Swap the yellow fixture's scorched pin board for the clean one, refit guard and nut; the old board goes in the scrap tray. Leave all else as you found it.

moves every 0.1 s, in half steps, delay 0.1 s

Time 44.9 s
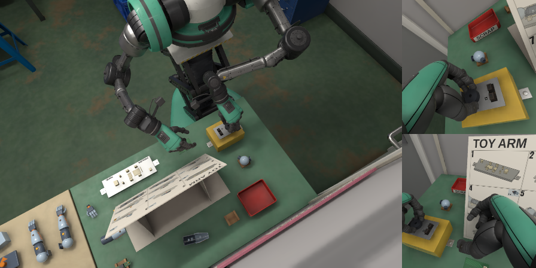C566 R476726343556577531549500413026t515518624i515575625m506543574r490540566l479539560e397723415 L514740362499600500426500568021t513473625i524438626m506436625r491459558l479460553e572688418

L500496500500496500500t501502500i500499500m500499500
Lt501502500i500498500m500499500
Lt500502500i500497500m500498500
Lt500504500i500493500m500495500r500500501l500500501
Lt501502500i499493500r500500503l500500502
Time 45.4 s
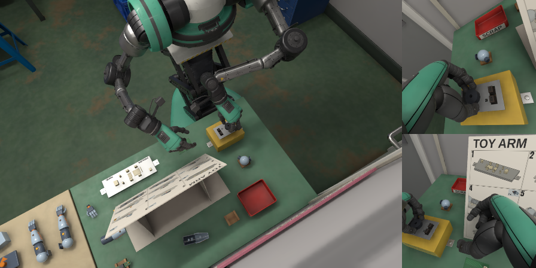C566 R476726343556577531549500413026t515518624i515575625m506543574r490540566l479539560e397723415 L514739361500600500423500564027t513476625i525435626m506433625r491460560l479460554e570689417

Lt501500500m500498500r500500504
Li499498500l500500502
L501498502r499499503l500500502
L501494502t501499500r499500502
L500490500500508500500i500501500r500500502l500500502
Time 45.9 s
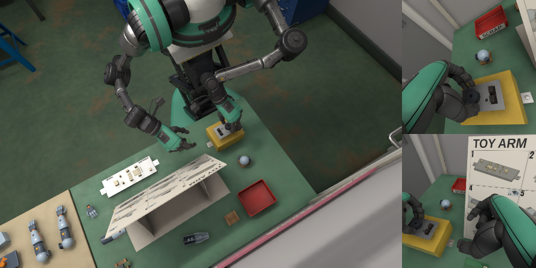C566 R476726343556577531549500413026t515518624i515575625m506543574r490540566l479539560e397723415 L514739362500600500424500564032t514477625i524429626m506430625r490460564l478461557e570689417

L500490500500544500500e537476513
L501494502502586499500r500500501e570464530
L501496502502608499500l501500501
L501496502501612502500e582466554
L501494502501612502500
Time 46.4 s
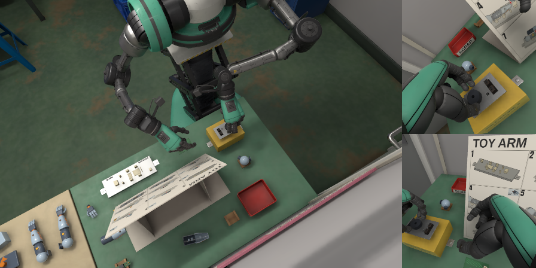C566 R476726343556577531549500413026t515518624i515575625m506543574r490540566l479539560e397723415 L514738362500600500474500597031t515477625i524430626m506430625r490460566l479461559e581683423

L500496503500612500500
L500498503500602500500e537458532
L503498500501592502500
L503498497501586502500
L502498496500582503500
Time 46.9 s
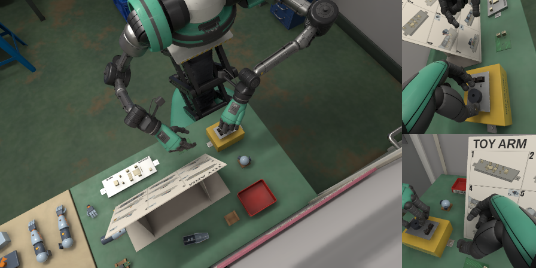C566 R476726343556577531549500413026t515518624i515575625m506543574r490540566l479539560e397723415 L514737362501600501561499579031t515477625i524430626m506430625r490460566l479461559e594673432

L500498497500580503500
L499498498501586502500
L499500498500594500500
L499500498500602500500e446526454
L500502500500608500500
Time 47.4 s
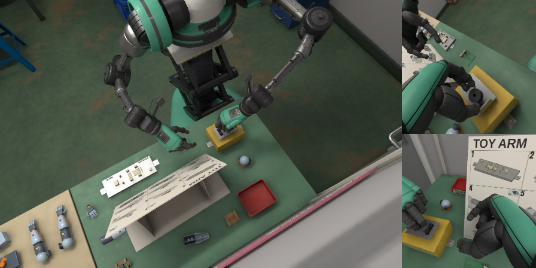C566 R476726343556577531549500413026t515518624i515575625m506543574r490540566l479539560e397723415 L514737362500600500599500512031t515477625i524430626m506430625r490460566l479461559e589678428

L497500500500612500500
L498504501502612499500e403496435
L500502500500602497500
L502502499500582497500
L502502499500556497500
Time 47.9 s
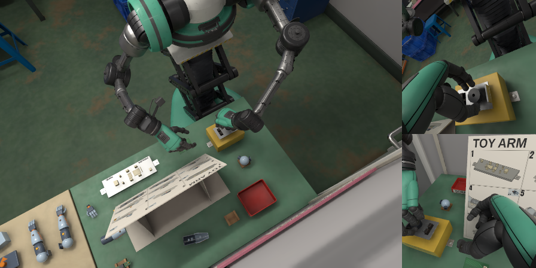C566 R475726343556577531549500413026t515518624i515575625m506543574r490540566l479539560e397723415 L514737362499600500567501426031t515477625i524430626m506430625r490460566l479461559e568679413

L502500499500526497500
hold
hold
L501500502499500498500
hold
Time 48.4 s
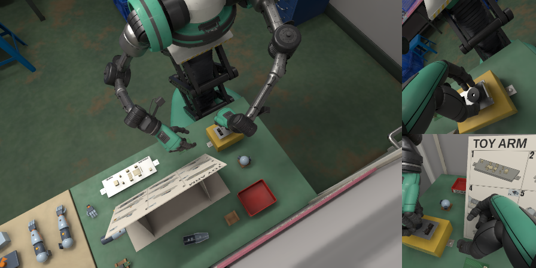C566 R476726343556577531549500413026t515518624i515575625m506543574r490540566l479539560e397723415 L514738362499600500553500415031t515477625i524430626m506430625r490460566l479461559e561678410

hold
L498502501t500494500i500507500m500505500
L495504504
Lt500494500i500507500m500505500
L498502501500492500500t500499500i500502500m500505500
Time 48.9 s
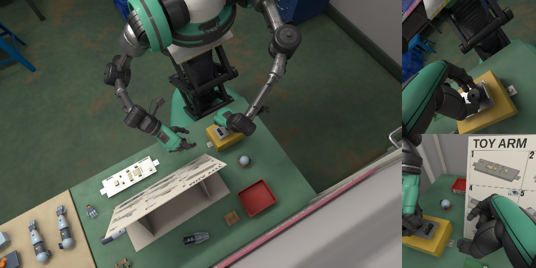C566 R476726343556577531549500413026t515518624i515575625m506543574r490540566l479539560e397723415 L513738362500600500553500415024t515474625i524435626m506434625r490460566l479461559e561679410

L500502500498454501500t500499499i500501499m500505500e543502516
L500504500498412501500m500506500
L502502499500390503500t501492499i499506499m500501499e599510552
L502502499500384503500t502488498i499508499m500502498r500499498l500500498
L503502500500384503500t502484496i499509498m500504497r500500497e589494566
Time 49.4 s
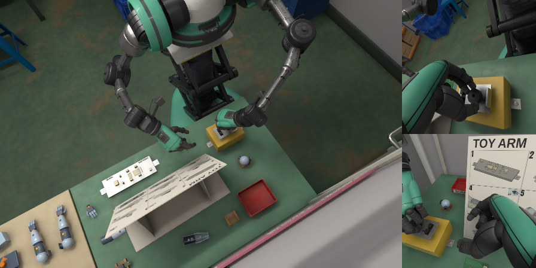C566 R476726343556577531549500413026t515518624i515575625m506543574r490540566l479539560e397723415 L513738362501600499593499462022t514474625i524436626m506437626r490460566l479461559e574680417

L501502502500386503500t503485496l501500497
L501502502498398501500r500500497
L501502502498410501500t504487497m499506498r500500497l501500498e540464532
L501502502498418501500t505487497r500500497l500500498
L500502503500420503500e519478516
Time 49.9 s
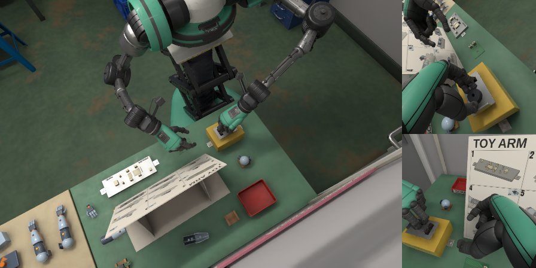C566 R476726343556577531549500413026t515518624i515575625m506543574r490540566l479539560e397723415 L514738361501600500586499551021t513472624i525437626m506437625r490460562l479460556e591674430

L500502503500422503500i498509497r500500497l500500498
L500502503498418501500
L500502503497408500500r500499497l500499498
L498502501497398500500
L498500501498390501500e454538461
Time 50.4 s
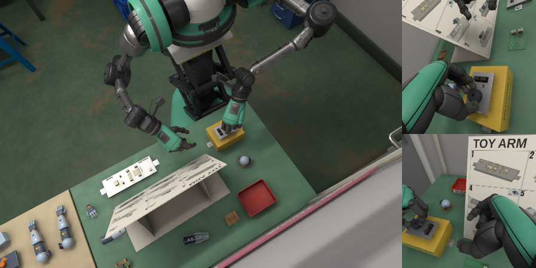C566 R476726343556577531549500413026t515518624i515575625m506543574r490540566l479539560e397723415 L514738362500600500527500596021t514472624i525436626m506437625r490460558l479460553e593674431

L498500501498386501500t505486497r500499499l500499499
L498500501497384500500e421534444
L497500500496388498500t503490498i498507498m500504498
L497498500499406498500t501496499i499502499m500501499
L497496500499438498500t500500499i500499500m500499500r500501500l500501501e449502470
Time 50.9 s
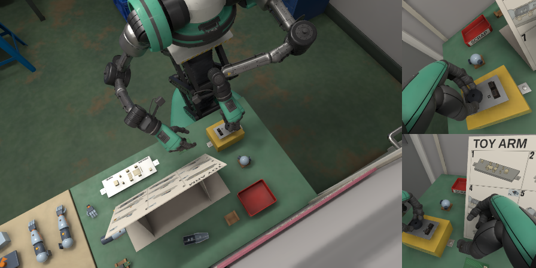C566 R476726343556577531549500413026t515518624i515575625m506543574r490540566l479539560e397723415 L514738362499600500434500575021t514473625i524436626m506438625r490459557l478459552e577683419

L499496498499508498500t500501500i501498500m500498500e504464492
L500496497500574497500t501502500i500498500m500498500e556460523
L503498500502608499500t501502500i500497500m500497500
L501498502502614499500t501504500i500494500m500494500r500500502l501500501
L500496500500616500500t501503500r500500504l501501504
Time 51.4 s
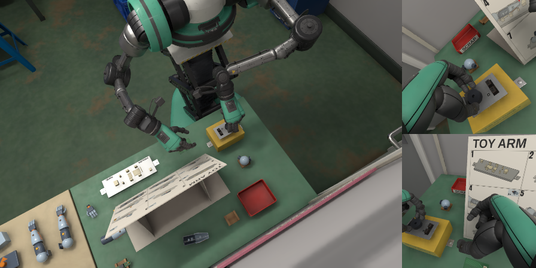C566 R475726343556577531549500413026t515518624i515575625m506543574r490540566l479539560e397723415 L514738362500600500468500595027t514476624i524433626m506434625r490460557l478460552e580679421

L497496500501614502500t501501500i500497500r500501504e558464550
L500496500501604502500t500499500i499500500r500500506
L500496500501592502500l500500502
L500500500500586500500t500499500l500500502
L500498497498582501500r499500502
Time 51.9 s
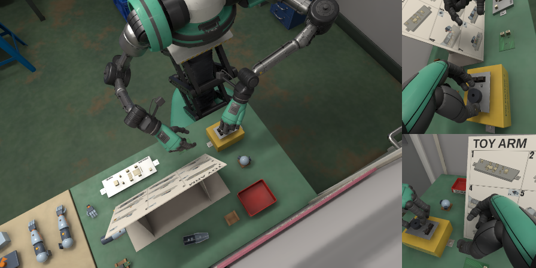C566 R476726343556577531549500413026t515518624i515575625m506543574r490540566l479539560e397723415 L514737362501600501557499582032t515477624i524429626m506430625r491460564l479461557e593671431

L499498496500580503500l500500502
L496498498501582502500e483544486
L496500501500592500500e468570477
L498502501500600500500
L498502501501608502500
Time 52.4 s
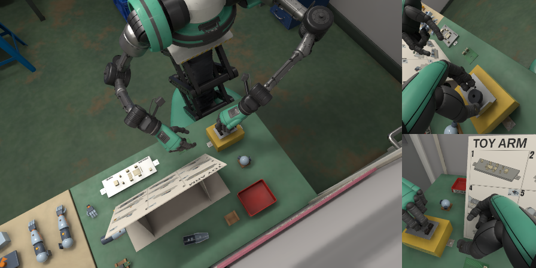C566 R476726343556577531549500413026t515518624i515575625m506543574r490540566l479539560e397723415 L514737362500600500598500519032t515477624i524430626m506430625r490460566l478461559e590677429

L497502500502612499500t500496500i500505499m501503500
L497502500500614497500t500495500i500507499m501505500e405496434
L498504501500610497500t500495500
L500502503502592499500t500501500i500504500m500505500
L501504502500556497500i500504500m500505500
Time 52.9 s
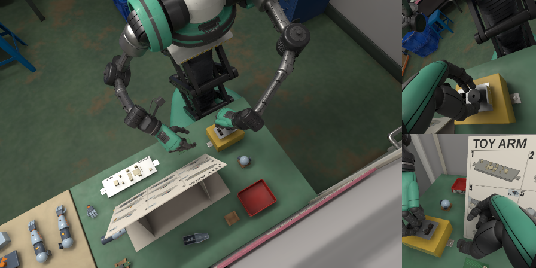C566 R476726343556577531549500413026t515518624i515575625m506543574r490540566l479539560e397723415 L513738362499600500570501429025t516475625i524436625m507434625r490460566l478461559e569681414

L500504500499484498500i500504500m500505500e514496504
L502502499499420498500t500499500i500499500m500505500
L504502499499390498500i500499500m500505500
L504502499499384498500t501495499i500502499m500501499e597508565
L504502499498382501500t502491498i499505499m499503498r500500499l501500499
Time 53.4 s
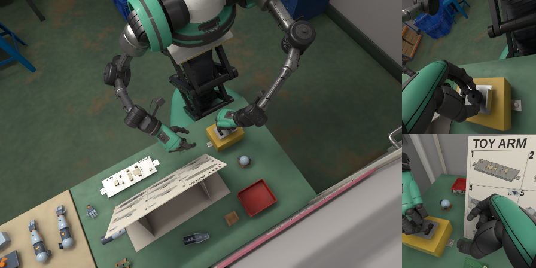C566 R476726343556577531549500413026t515518624i515575625m506543574r490540566l479539560e397723415 L513738362500600500593500463024t514477625i524436625m507439626r490460566l478461559e575682417

L504502499498384501500t502487497i499507498m499505497r500500497l501500497e578480562
L503500500498396501500t503487497m499507497
L503500503498408501500r500500497
L503500503498412501500i499507498r500500497l501500498e528482526
L503500503498414501500l501499498
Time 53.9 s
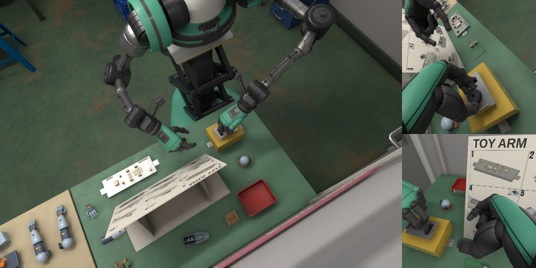C566 R476726343556577531549500413026t515518624i515575625m506543574r490540566l479539560e397723415 L514738361501600501585499553021t514474624i524437625m506439625r490460563l479461556e592677430

L501500504498414501500r500500497l500499498
L501500504498408501500
L500500503497398500500r500499497l500500498
L500498503497390500500e459534467
L497498503496384501500t502489498r500499498l500499498
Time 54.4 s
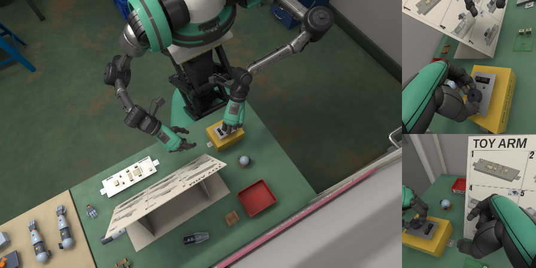C566 R476726343556577531549500413026t515518624i515575625m506543574r490540566l479539560e397723415 L514739361500600501517499599021t514474624i524437625m506439625r490460559l478460553e592680431

L497498503496384501500e425532445
L497496503497384500500t502489498r500499499
L497496503499398498500t501495499i499504499m500503499
L497494503499420498500t501500500i500499500m500499500r500500501l500501501e433516465
L496494501497450500500t500501500i500499500r500501501
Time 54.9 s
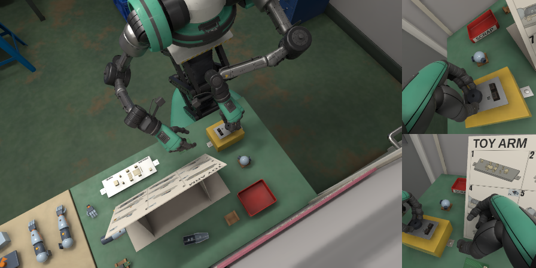C566 R476726343556577531549500413026t515518624i515575625m506543574r490540566l479539560e397723415 L515739362499600501428499569022t514474624i524437626m506438625r490459557l478459552e574689420

L497496500t500502500i500499500m500499500
Lt501502500i500498500m500499500
L500498500499500498500t501504500i500497500m500498499
Lt500503500i500497500m500497499
Lt500500499
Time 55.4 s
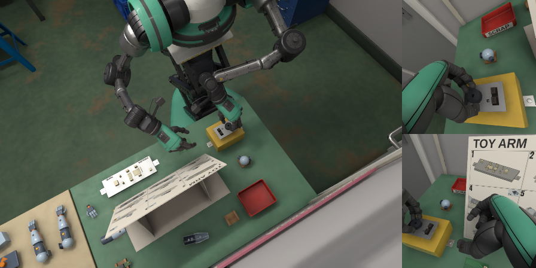C566 R476726343556577531549500413026t515518624i515575625m506543574r490540566l479539560e397723415 L514738362499600500418500558029t515478624i524433626m506435625r490460558l478460553e569690417

L500498500500506500500t500498500i500497500m500496500r500500502l501501502e507490499
L502498499500546500500l501502503e539476512
L502498499502588499500r500499505l501502503
L501498502502610499500r500500504l501501503e587462547
L498496501500616500500r500500504
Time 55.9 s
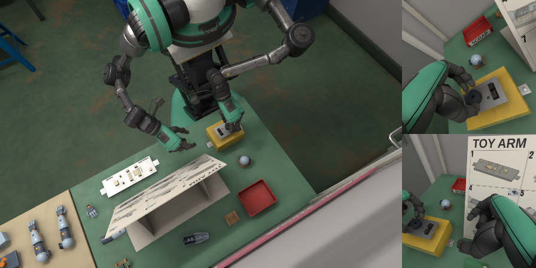C566 R475726343556577531549500413026t515518624i515575625m506543574r490540566l479539560e397723415 L514738362500600500448500586032t515477624i524430626m506430625r490459562l479462556e576686419

L498496501501616502500l500500502
L500498500501614502500r500500502e561464551
L500496500501606502500l500500501
L499496498501596502500l500499501e524454516
L499498498501588502500
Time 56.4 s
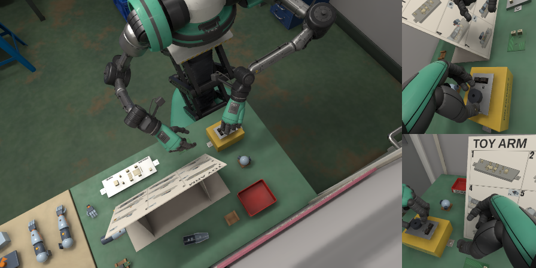C566 R476726343556577531549500413026t515518624i515575625m506543574r490540566l479539560e397723415 L514737362501600501544499590032t515476624i524429626m506430625r490460565l479462558e592676431

L500498497498584501500l500499501
L500498497498582501500
L497498500500586503500
L497498500501592502500
L497502500501598502500
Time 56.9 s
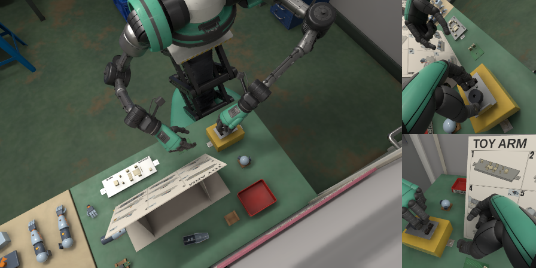C566 R476726343556577531549500413026t515518624i515575625m506543574r490540566l479539560e397723415 L514737362500600500594500533032t515476624i524429626m506430625r490460566l478461559e592675430

L497502503500606500500
L497502503500612500500t500496500i499505500m500504500
L498502501500614497500t500495500i499506500m500505500
L500502500500608497500t500495500i500506500e403484441
L500502500500588497500t500501500i500506500m500505500
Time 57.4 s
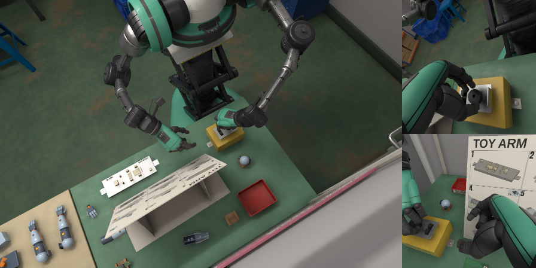C566 R476726343556577531549500413026t515518624i515575625m506543574r490540566l479539560e397723415 L513738362499600500581500441025t515474625i523434626m506434625r490460566l478461559e574681417

L498502501500548497500i500506500m500505500
L500504500499478498500i500502499m500505500
L504504499499418498500m500505500
L506502498500388500500t500499500m500505500e597512557
L503502497498382501500t501495499i499503499m500501499
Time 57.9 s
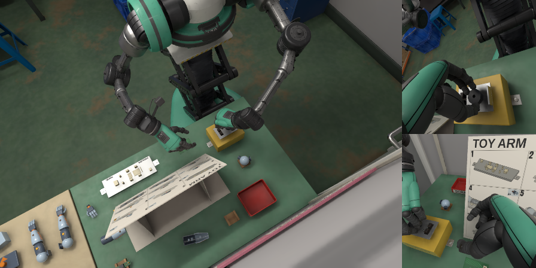C566 R475726343556577531549500413026t515518624i515575625m506543574r490540566l479539560e397723415 L513738362500600500585500447023t514477625i524437625m506440626r490460566l478461559e570681415

L503502497498382501500t502490498i499505499m500503498r500500499l500500499e589490566
L503502500498388501500t502487497i499507499m500505497r500500497l501500497
L504500502498400501500t502487497m500506497
L504500502498410501500i499507498r500500497e540462532
L503502503498414501500t503488498m500507497r500500497l501500498e527470522
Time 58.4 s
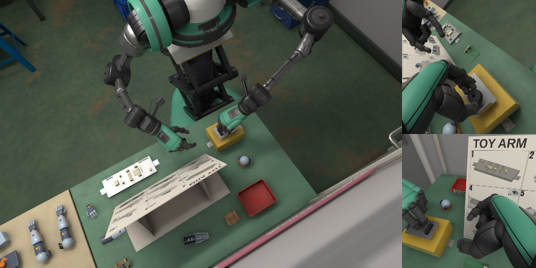C566 R476726343556577531549500413026t515518624i515575625m506543574r490540566l479539560e397723415 L514738361501600500592499540021t514474624i524437626m506439625r490460563l479461557e590677429

L501502504498416501500t503489498i499508498l500500498
L501500504498418501500r500500497l500500498
L500500506498412501500r500500497l500500498
L498500504498402501500
L498500504496394501500t504489497r499499498l500499498
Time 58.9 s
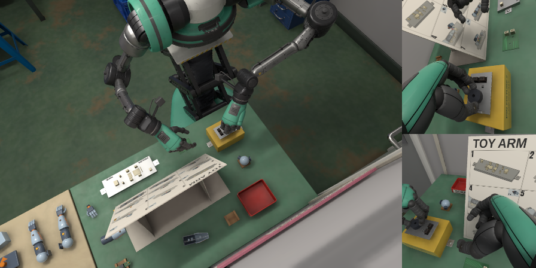C566 R476726343556577531549500413026t515518624i515575625m506543574r490540566l479539560e397723415 L514738361500600501537499593021t514474624i525437626m507439625r491460559l479461554e593675431

L498500504496390501500e444536456
L497500503497386500500
L497500503498384501500r500499499l500499499e417534445
L495500504497394500500t502493499i499504499m500504499
L494498502499416498500t500499500i499500500m499500500r500501500l500501500e431522464
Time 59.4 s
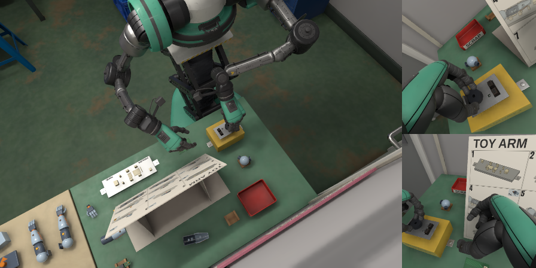C566 R476726343556577531549500413026t515518624i515575625m506543574r490540566l479539560e397723415 L515738362499600500442499581021t514474624i525438626m507439625r490459557l478459552e579684421

L496498501499466498500t500501500i500499500m500499500r500501501l500501501e469488479
L497498500499538498500t501501500i500498500m500498500
L499496498500592500500t501502500i500498500
L498496501501612502500t501503500i500497500m500498500
L498496501500614500500t500503500i500493499m500492499r500500502l501500502
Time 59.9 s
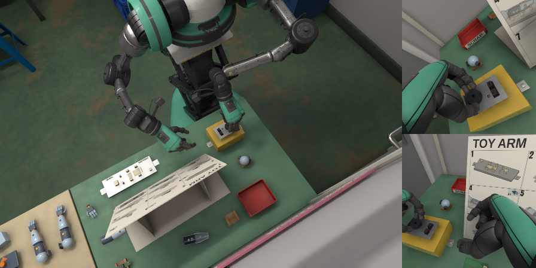C566 R475726343556577531549500413026t515518624i515575625m506543574r490540566l479539560e397723415 L514738362500600501456500590026t514476624i524434626m506436626r490460558l478460553e578682420

L498496501500616500500t500501500i500495499m500492499r500500504e569466554
L497496500501610502500t501499500r500501504l501502503
L499496498501600502500i499500500m500499500r500500502l501502503
L499496498500592503500r500500502
L500496497500586503500t500499500r500500502l500500502
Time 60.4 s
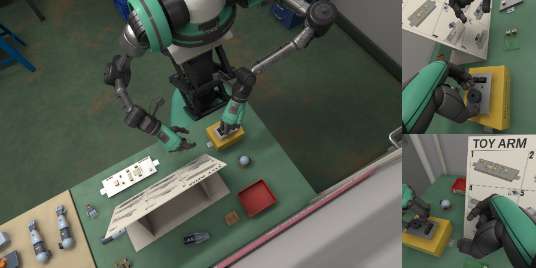C566 R476726343556577531549500413026t515518624i515575625m506543574r490540566l479539560e397723415 L514737362501600501550499587033t515477624i524429625m506429625r490460562l479462556e593674431

L500496497500580503500m500501500r500500502
L499498498500580500500r500500502l500500501
L497500500500586500500r500500502l500500501
L497500500501592502500
L497500500501600502500l500499501
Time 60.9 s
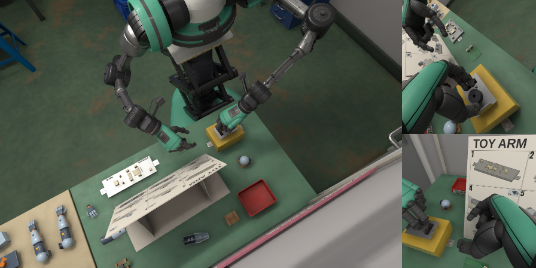C566 R476726343556577531549500413026t515518624i515575625m506543574r490540566l479539560e397723415 L514737361500600500596500528032t515476624i524430625m506430625r490460565l479462558e591675429

L497500503500608500500r500499501
L497502503499614498500t500496500i500505500m500504500
L498504501500616497500e402494436
L500502500500604497500t500496500i500505500m500504500
L500502500500580497500t499501500i500505500m500504500
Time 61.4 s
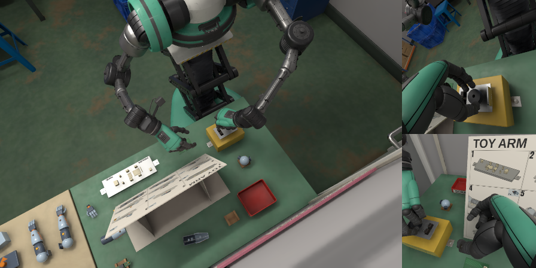C566 R476726343556577531549500413026t515518624i515575625m506543574r490540566l479539560e397723415 L513737362499600499577500436026t516475624i524434625m506433625r490460566l478461559e572680416

L501504502500526497500i500505500m500504500
L500504500500456497500i500501500m500504500e537502519
L504502499499404498500m500505500
L504502499498386501500e600506560
L502502499498384501500t501497500i500503500m500501500
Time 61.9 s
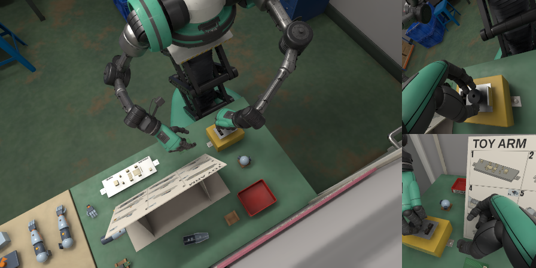C566 R475726343556577531549500413026t515518624i515575625m506543574r490540566l479539560e397723415 L513738362500600500588500453025t514477624i524436626m506438626r490460566l478461559e572680415

L503500497498384501500t502492499i500505499m500502499r500500499e584486563
L503500500498390501500t502488497i499507498m500505497r500500497l501500497
L503500500497402503500t502487497m499507497
L503500500498412501500r500500497
L503500500498416501500r500500497l501500498
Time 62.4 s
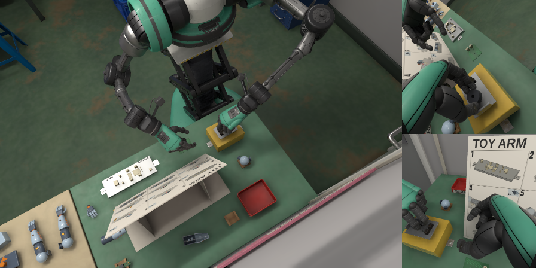C566 R476726343556577531549500413026t515518624i515575625m506543574r490540566l479539560e397723415 L513738361500600500589499545022t514474624i524437626m506437625r490460563l479461557e591676429

L501500502498418501500i499507498l501499498e512488511
L501500502498418501500t502489498r500500497l500500498
L501500502498410501500r500500497l500500498
L500498503497402500500
L500498503497394500500r500499497l500499498e456532464
